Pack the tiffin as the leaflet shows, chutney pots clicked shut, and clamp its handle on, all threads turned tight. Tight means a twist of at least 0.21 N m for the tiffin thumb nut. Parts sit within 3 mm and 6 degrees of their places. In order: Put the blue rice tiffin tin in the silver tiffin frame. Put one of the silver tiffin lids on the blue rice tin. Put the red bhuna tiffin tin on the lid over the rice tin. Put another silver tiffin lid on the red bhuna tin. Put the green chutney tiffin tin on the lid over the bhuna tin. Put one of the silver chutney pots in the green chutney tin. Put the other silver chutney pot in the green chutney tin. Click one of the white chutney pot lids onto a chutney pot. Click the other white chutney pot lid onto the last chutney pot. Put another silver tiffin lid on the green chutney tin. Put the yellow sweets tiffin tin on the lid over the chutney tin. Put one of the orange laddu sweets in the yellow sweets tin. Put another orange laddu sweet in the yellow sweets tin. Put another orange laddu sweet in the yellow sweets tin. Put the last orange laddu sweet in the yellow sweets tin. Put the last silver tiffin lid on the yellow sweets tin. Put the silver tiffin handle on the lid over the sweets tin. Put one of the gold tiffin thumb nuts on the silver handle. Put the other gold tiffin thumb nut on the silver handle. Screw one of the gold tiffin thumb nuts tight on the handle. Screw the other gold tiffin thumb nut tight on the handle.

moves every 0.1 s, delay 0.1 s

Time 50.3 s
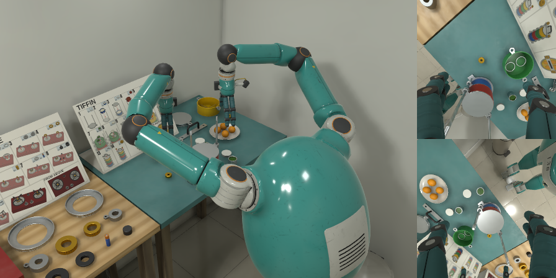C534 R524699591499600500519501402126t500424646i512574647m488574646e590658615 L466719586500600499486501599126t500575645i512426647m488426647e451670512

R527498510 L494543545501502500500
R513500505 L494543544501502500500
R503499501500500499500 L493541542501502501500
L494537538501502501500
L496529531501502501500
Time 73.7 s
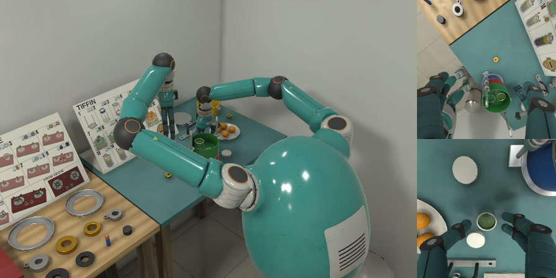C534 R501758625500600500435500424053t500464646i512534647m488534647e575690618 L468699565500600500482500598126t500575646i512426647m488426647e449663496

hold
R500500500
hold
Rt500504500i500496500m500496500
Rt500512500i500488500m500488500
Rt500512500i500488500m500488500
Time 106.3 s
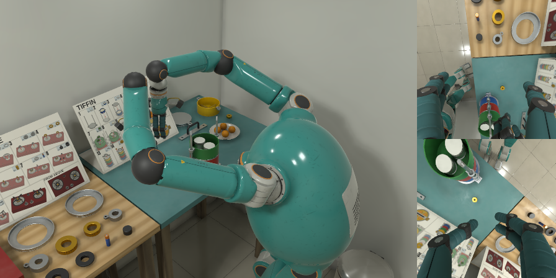C534 R463702563500600500495500400029t500476645i512523647m488523647e518659610 L450699529500600500436500576126t500575646i512426647m488426647e467663459

hold
R507502511500507500500t500493500i500507500m500507500
R514505524500516500500t500484500i500516500m500516500
R520508535500523500500t500477500i500523500m500523500
R524509541500527500500t500474500i500527500m500526500e526495541
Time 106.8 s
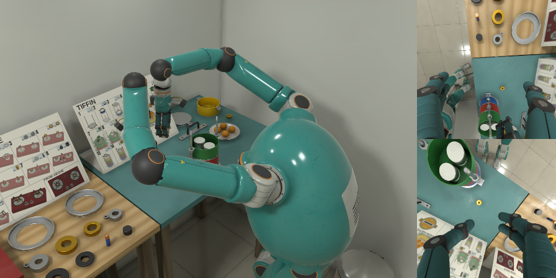C534 R467704569500600500479500402048t500466646i512532647m488532647e520659616 L450699529500600500435500576126t500575646i512426647m488426647e467663459

R526509543500529500500t500474500i500528500m500528500
R526509543500530500500t500472499i500528499m500528499
R526511544500530499500t500479500i500520499m500521499
R526510544500530499500t500488500i500512499e534500532
R527510545501530500500t500495500e538501531
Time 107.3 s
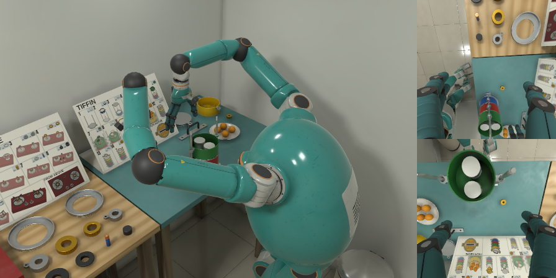C534 R482710593500600500430499429126t500427646i512571647m488572647e537658638 L450699529500600500435500576126t500575646i512426647m488426647e467663459

R527509544501529500500e539502528
R526509544500529499500e539504525
R525508544500530500500
R526511544501530499500
R526510544501530499500
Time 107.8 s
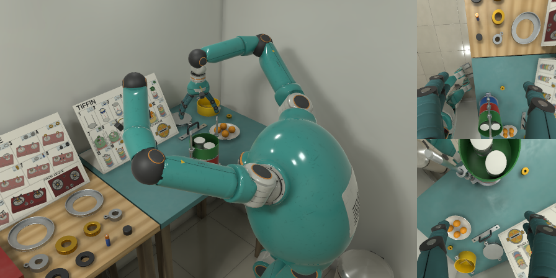C534 R496715618499600500402499479126t500424646i512574647m488574647e559660654 L450699529500600500435500576126t500575646i512426647m488426647e467663459

R523510543500530500500
R518511543500529500500
R510512541501529500500t500501500e522506506
R503513540501530500500
R495514538501530500500
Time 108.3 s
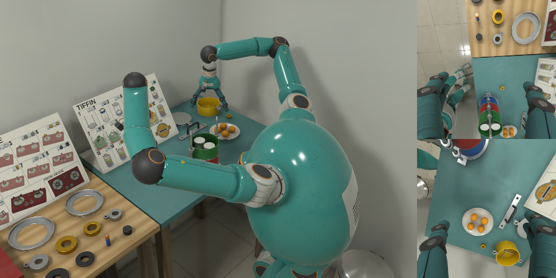C534 R506722641499600500407500536126t500425646i512574647m488574647e577665661 L450699529500600500435500576126t500575646i512426647m488426647e467663459

R487515537501530500500
R478517536501530500500
R472518534501529500500
R467518533501529500500e468505495
R464519533501530500500e462506492
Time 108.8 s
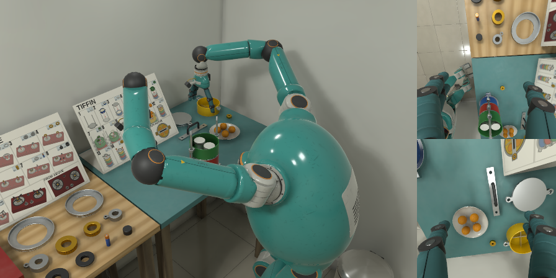C534 R496730662500600500441501581126t500425646i512574647m488574647e571669661 L450699529500600500435500576126t500575646i512426647m488426647e467663459

R463519532501530501500e459509491
R464519531501529501500
R467517529501527501500
R469516527501525501500
R475520520501519500500
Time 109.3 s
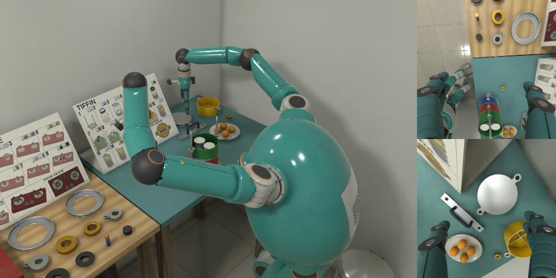C534 R477740679500600499493501600126t500425646i512574647m488574647e548676656 L450699529500600500435500576126t500575646i512426647m488426647e467663459

R484527512501511500500
R492524506501505501500
R497513503
R499504500
R499502499
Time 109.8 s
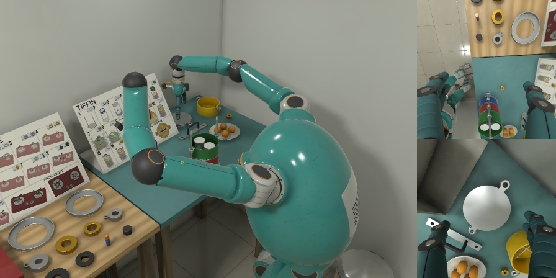C534 R471750685500600500509500600126t500425646i512574647m488574647e536687651 L450699529500600500436500576126t500575646i512426647m488426647e467663459

hold
hold
hold
R500501500
R498509501500502500500
R495517501500503500500
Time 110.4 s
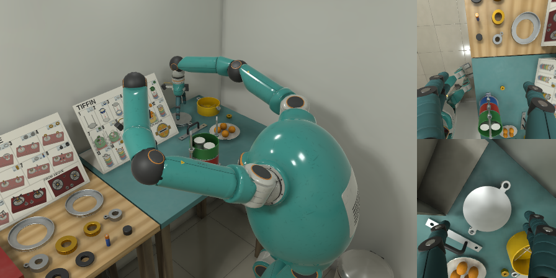C534 R470751685500600500509500600126t500425646i512574647m488574647e536687651 L450699529500600500435500576126t500575646i512426647m488426647e467663459

R496522501
R499523500
R501519500
R500513500
R499507500e496503496
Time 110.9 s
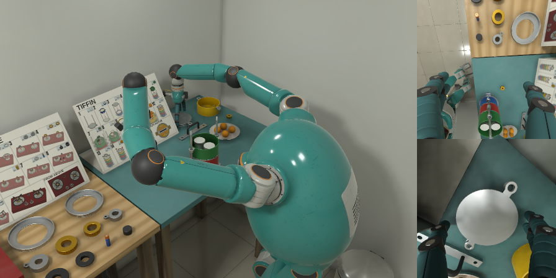C534 R469761685500600500512500599126t500425646i512574647m488574647e534694650 L450699529500600500435500576126t500575646i512426647m488426647e467663459

hold
hold
hold
hold
hold
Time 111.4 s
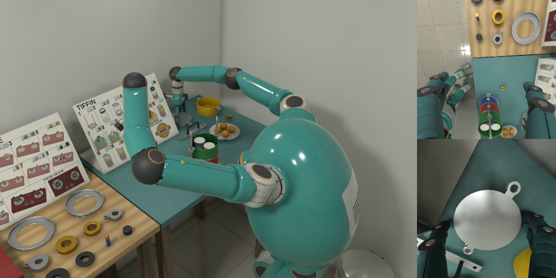C534 R469763685500600500512500599126t500425646i512574647m488574647e533695649 L450699529500600500435500576126t500575646i512426647m488426647e467663459

Rt500508500i500491500m500491500
Rt500512500i500488500m500488500
Ri500489500m500489500
Rt500508499i500496499m500496499
Rt500500501i500499501m500499501
Rt500505503i500494502m500494502
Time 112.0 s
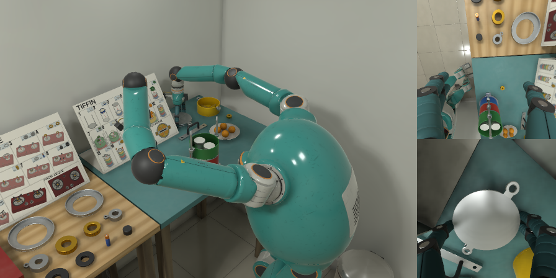C534 R469763685500600500512500599111t500435645i512564646m488564646e533695649 L450699529500600500435500576126t500575646i512426647m488426647e467663459

Rt500511504i500488503m500488503
Rt500514503i500487502m500487502
Rt500516502i500487501m500487501
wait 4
R500485500
R502469499500499500500
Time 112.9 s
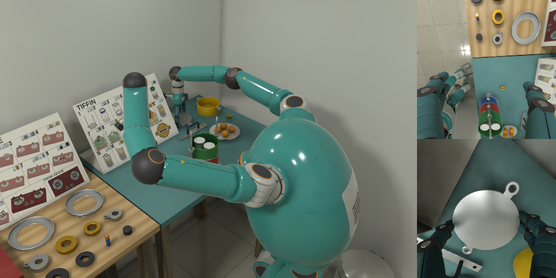C534 R469763685500600500512500599109t500436647i512562647m488562647e533695649 L450699529500600500435500576126t500575646i512426647m488426647e467663459

R507455496500496500500
R515448490500492499500
R524447485500486500500e537459516
R531452482500482500500e543461515
R534454480499481499500e542469512
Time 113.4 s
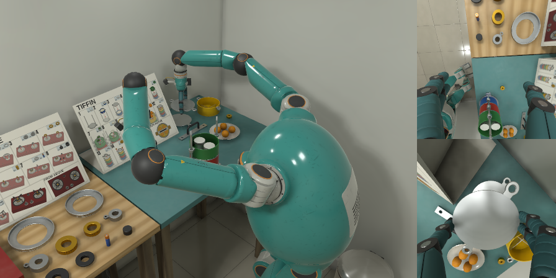C534 R475740681500600501499499600109t500435647i512562647m488562647e545678654 L450699529500600500435500576126t500575646i512426647m488426647e467663459

R534454479499481499500e540475508
R533455478499480499500e538478505
R532455475499480499500
R529459468499479499500
R524463461499477499500
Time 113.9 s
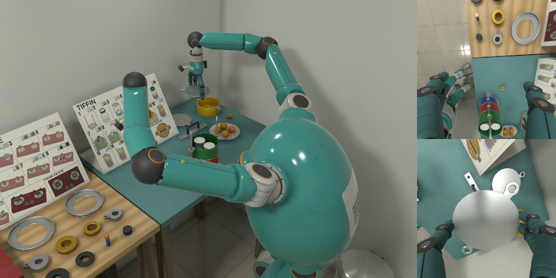C534 R494715668500600501462499593109t500435647i512562647m488562647e567664658 L450699529500600500435500576126t500575646i512426647m488426647e467662459

R516471453499477499500
R509479446499478499500
R502487441499479499500
R497493440499480499500e486487490
R496496440499480499500e482485487
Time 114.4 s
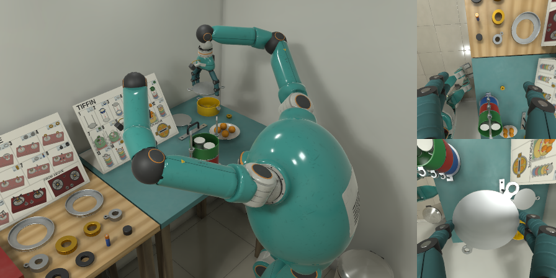C534 R502701641500600501427499569109t500435647i512562647m488562647e572659657 L450699529500600500435500576126t500575646i512426647m488426647e467663459

R495496439499480500500
R495496439499481500500
R495495439499481500500
R496496440499481500500e472487478
R496498442499481500500e473487476
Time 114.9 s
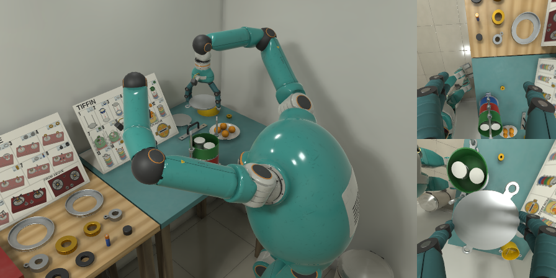C534 R500698608500600502407499537109t500435647i512562647m488562647e560652649 L450699529500600500435500576126t500575646i512426647m488426647e467663459

R497504454499485500500
R498510468499490500500
R499511484499495500500
R499507495
hold
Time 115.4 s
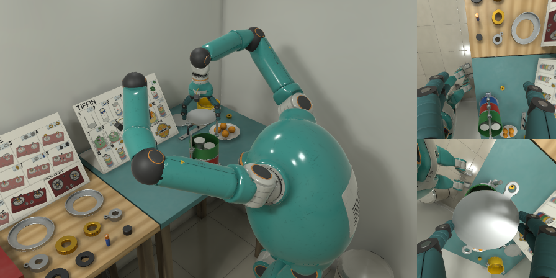C534 R498701586500600501401499513109t500435647i512562647m488562647e548648640 L450699529500600500435500576126t500575646i512426647m488426647e467663459

R500501501
hold
hold
hold
R506505495500499500500
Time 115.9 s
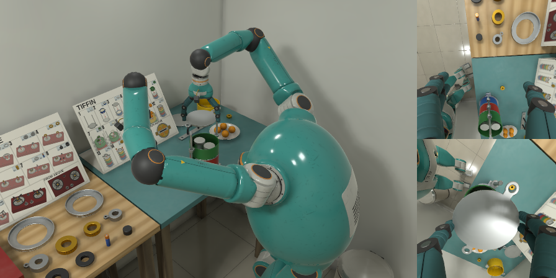C534 R498702586499600501401499513109t500435647i512562647m488562647e548649640 L450699529500600500435500576126t500575646i512426647m488426647e467663459

R510509490
R508507493
hold
R500500500
hold
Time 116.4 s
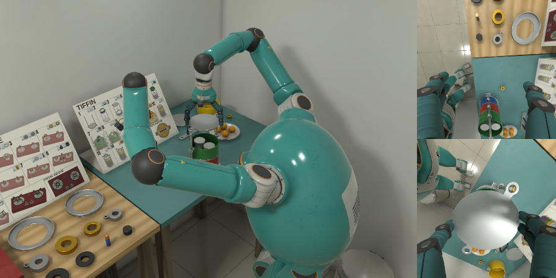C534 R501705583499600501401499512109t500435647i512562647m488562647e548649640 L450699529500600500435500576126t500575646i512426647m488426647e467663459

hold
R500502500
R500505500
R500506500
R500505500
R500505500
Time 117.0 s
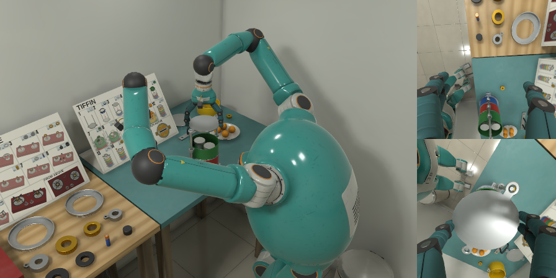C534 R501707583499600501401499512109t500435647i512562647m488562647e548649640 L450699529500600500435500576126t500575646i512426647m488426647e467663459

R500505500
R500505500
R500506500
R500505500
hold
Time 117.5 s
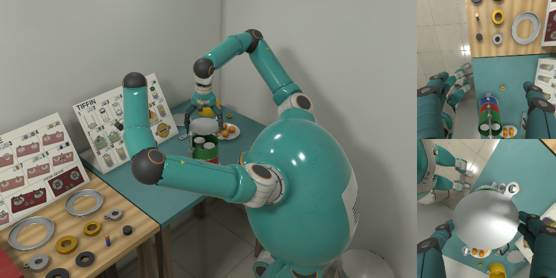C534 R501710583499600501401499512109t500435647i512562647m488562647e547651641 L450699529500600500435500576126t500575646i512426647m488426647e467663459

hold
R501514500e498501499
R501528500
R500531500
R500527500t500514502i500487502m500487502
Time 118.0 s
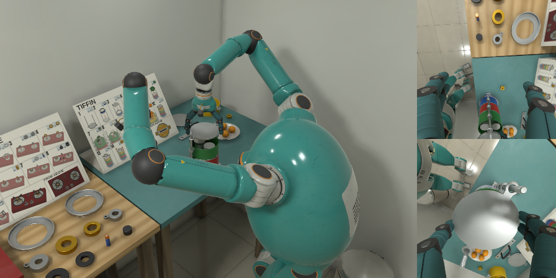C534 R501716583500600501401499512109t500435647i512562647m488562647e546652641 L450699529500600500435500576126t500575646i512426647m488426647e467663459

R500519500
R500512500
R500505500
hold
hold
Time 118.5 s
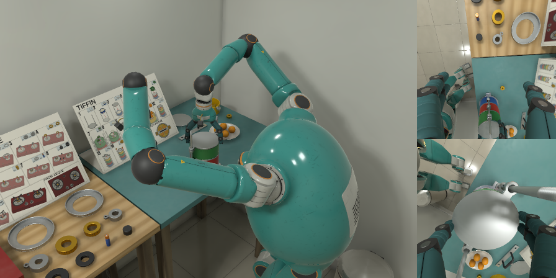C534 R500726583499600501401499513109t500435647i512561647m488561647e543656642 L450699529500600500435500576126t500575646i512426647m488426647e467663459

Rt500507501i500494501m500494501
R500498500t500499500i500500501m500500501
R500491500t500499500i500502500m500502500
R500482500t500497500i500503500m500503500
R499469500t500497500i500503500m500503500e508487496
R499458500t500493500i500508500m500508500e510483494
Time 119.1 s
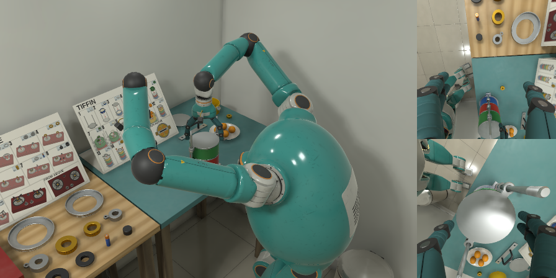C534 R501720583500600501401499513114t500432646i512564647m488564647e544655642 L450699529500600500435500576126t500575646i512426647m488426647e467663459

R500456500500500499500t500493500i500509500m500509500e509485494
R500460500e506488494
R499475500e503493496
R499489499i500501500m500501500
hold
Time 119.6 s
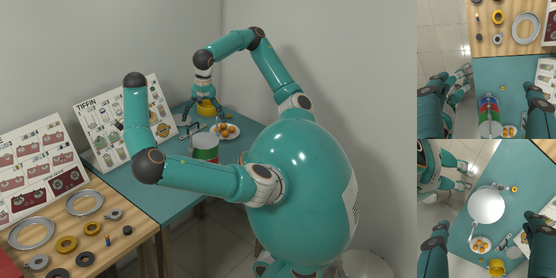C534 R501701583500600501401500512126t500424646i512574647m488574647e548647639 L450699529500600500435500576126t500575646i512426647m488426647e467663459

R500499500
hold
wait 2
R500497511499494500500
R500496524499488500500
R501505540500485500500
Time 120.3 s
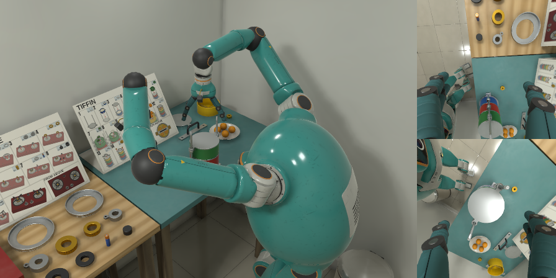C534 R501700585500600500400500508126t500424646i512574647m488574647e549648640 L450699528500600500435500576126t500575646i512426647m488426647e467663459

R502515553500482500500e524520528
R502520558500481500500e529522529
R502520558500481500500e527523525
R502520558500481499500e526520520
R502520559500481499500
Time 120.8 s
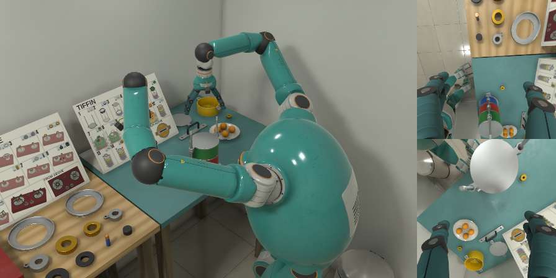C534 R502707613499600500403499475126t500424646i512574647m488574647e562659654 L450699529500600500435500576126t500575646i512426647m488426647e467663459

R502519558501481500500
R502519558501480500500
R502520558500480500500
R502520558500481500500
R502520558500481500500e509510505
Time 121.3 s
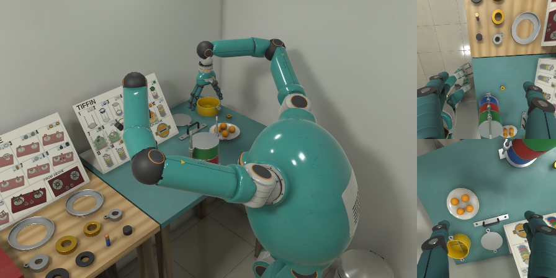C534 R503718645500600499419500442126t500424646i512574647m488574647e574669662 L450699529500600500435500576126t500575646i512426647m488426647e467663459

R501520558500480500500e505507503
R501520558501480500500
R502520558501480500500
R502520558500480500500
R501520558500480500500
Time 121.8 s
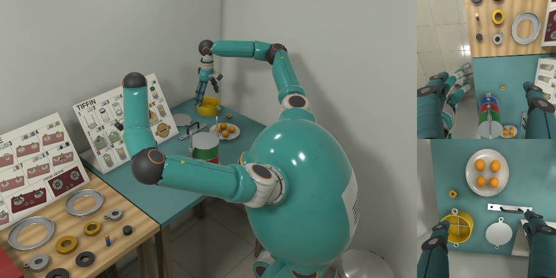C534 R504729678500600499445499416126t500424646i512574647m488574647e576675664 L450699529500600500435500576126t500575646i512426647m488426647e467663459

R501520558501481500500
R501521554501481500500
R500527539500482501500e478515498
R499530522500485501500
R499521509501491500500
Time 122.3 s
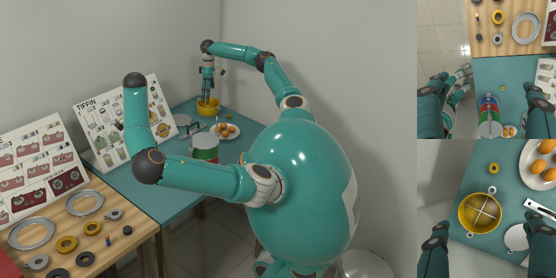C534 R505742707500600499478499402126t500424646i512574647m488574647e565684664 L450699529500600500436500576126t500575646i512426647m488426647e467663459

R499509502501496500500
hold
hold
hold
R498509501
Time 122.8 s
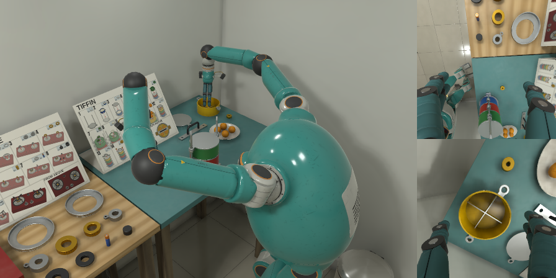C534 R505747710500600499487499401126t500424646i512574647m488574647e563686664 L450699529500600500435500576126t500575646i512426647m488426647e467663459

R498517503
R498519502
R499518501501500500500
R500515500
R500511500
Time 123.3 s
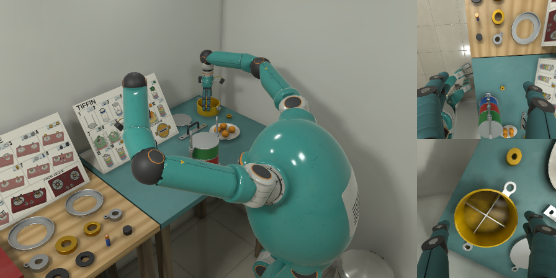C534 R504755711500600500487500401126t500424646i512574647m488574647e562690664 L450699529500600500435500576126t500575646i512426647m488426647e467663459

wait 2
R500500500
hold
Rt500505500i500496500m500495500
Rt500512500i500488500m500488500
Rt500511499
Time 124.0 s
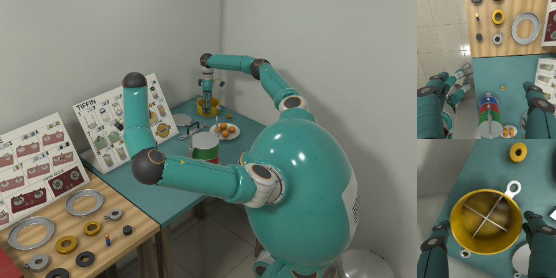C534 R504758711500600500487500401126t500428647i512571647m488571647e562692664 L450699529500600500435500576126t500575646i512426647m488426647e467663459

Rt500509499i500490499m500491499
Rt500498499i500501499m500501499
Rt500504502i500496501m500496501
Rt500514504i500489503m500489503
Rt500523504i500482503m500482503
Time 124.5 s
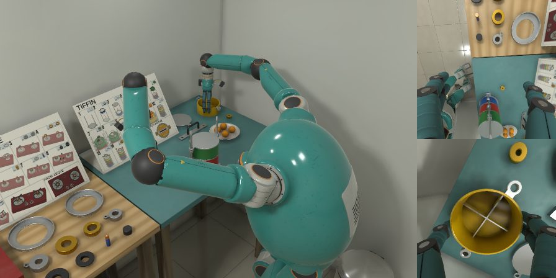C534 R504758711500600500487500401112t500434646i512563647m488563647e562692664 L450699529500600500435500576126t500575646i512426647m488426647e467663459

hold
Rt500524501i500481501m500481501
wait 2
Rt500523502i500481502
R500498499
R500486496500504500500
R499472491500509500500
R499464475500514500500
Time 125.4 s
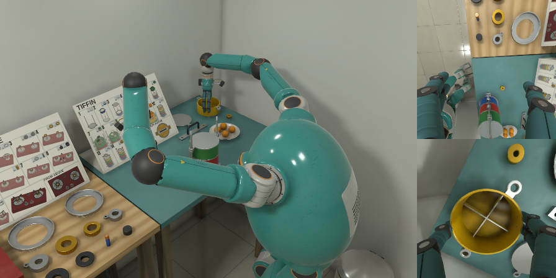C534 R504756710500600500484500401108t500436646i512562647m488561647e562690665 L450699529500600500435500576126t500575646i512426647m488426647e467663459

R498463459501517500500e524473501
R498464452501517500500e524473499
R498465449500517500500
R498465449499518500500
R498464450499518500500
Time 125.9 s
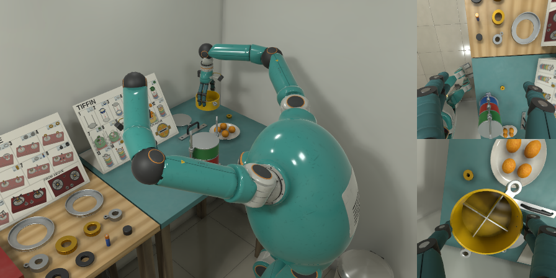C534 R503737689500600501456501410108t500436646i512562647m488561647e573678664 L450699529500600500435500576126t500575646i512426647m488426647e467663459

R498464450499518499500
R498464449499518499500
R498464449500518500500
R498465449500518500500e495483493
R498464449499517500500e490481491
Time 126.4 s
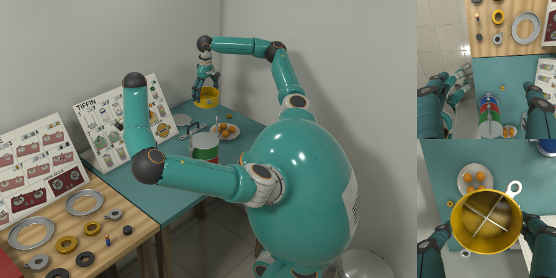C534 R502717661501600501428501430108t500436646i512562647m488561647e575670663 L450699529500600500435500576126t500575646i512426647m488426647e467663459

R497465450499517500500e487482490
R497466449499518500500e484483489
R498467448499518500500e483481487
R498472447499518499500e481479484
R498477444499518500500
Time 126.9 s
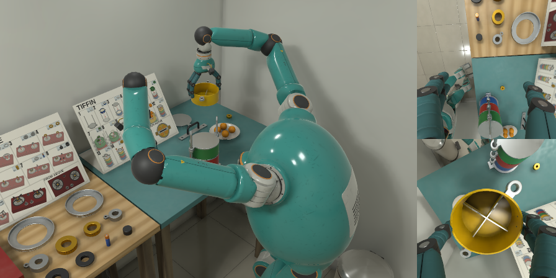C534 R501698632501600499409500458108t500436646i512562647m488561647e568660657 L450699529500600500435500576126t500575646i512426647m488426647e467663459

R498484441500518500500
R498490441500518500500
R498496439499518500500e478482477
R498500441499518500500e479482475
R499506452499516500500e482487479
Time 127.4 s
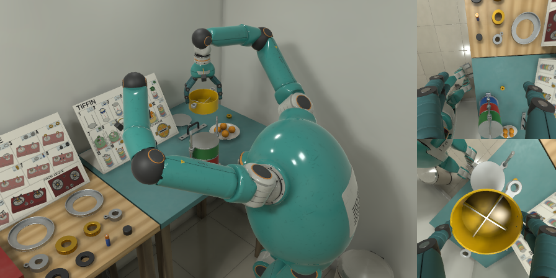C534 R500691600501600499400501491108t500436646i512562647m488561647e556650646 L450699529500600500435500576126t500575646i512426647m488426647e467663459

R499510467499513501500e488493486
R499509484499508501500
R500506496499503500500
R500502500
hold
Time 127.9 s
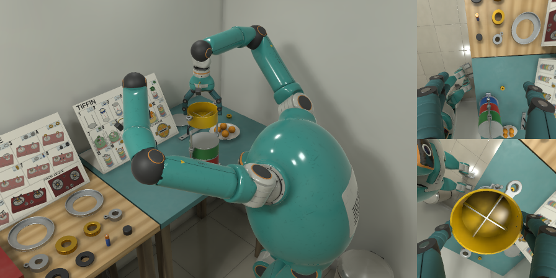C534 R500695584500600498401501511108t500436646i512562647m488561647e550646639 L450699529500600500436500576126t500575646i512426647m488426647e467663459

hold
hold
hold
R503510499
R506520497500501500500t500524503
R505523498
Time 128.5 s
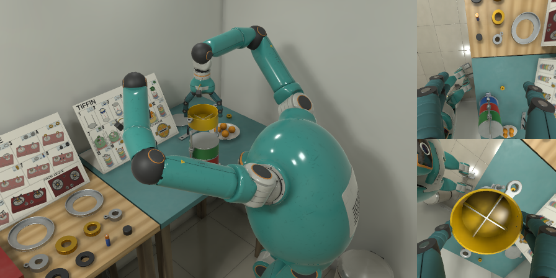C534 R500698584500600498401501512108t500436646i512562647m488561647e550646639 L450699529500600500435500576126t500575646i512426647m488426647e467663459

R502521499
R500513500
hold
hold
hold
R500502500
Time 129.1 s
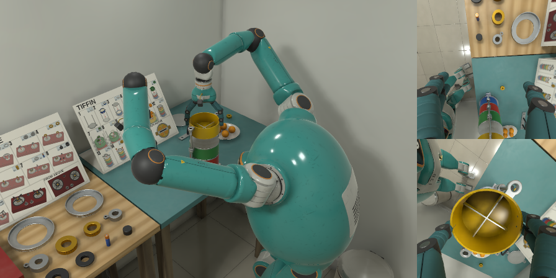C534 R501706584501600498401501512108t500436646i512562647m488561647e549649641 L450699529500600500435500576126t500575646i512426647m488426647e467663459

R500504500
R500505500
R500505500
R500505500e501499500
R500505500
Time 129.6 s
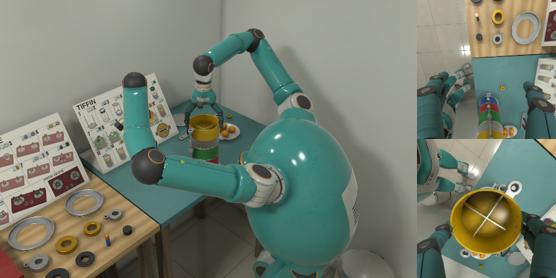C534 R501708584500600498401501512108t500436646i512562647m488561647e548650642 L450699529500600500435500576126t500575646i512426647m488426647e467663459

R501505500
R500505500
R500505500
hold
hold
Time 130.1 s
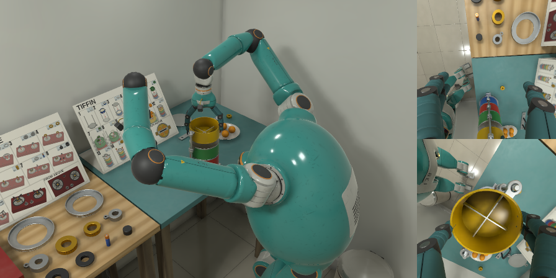C534 R501711584501600498401501512108t500436646i512562647m488561647e548650642 L450699529500600500435500576126t500575646i512426647m488426647e467663459

hold
R500506500
R500513500
R500513500
R500509500
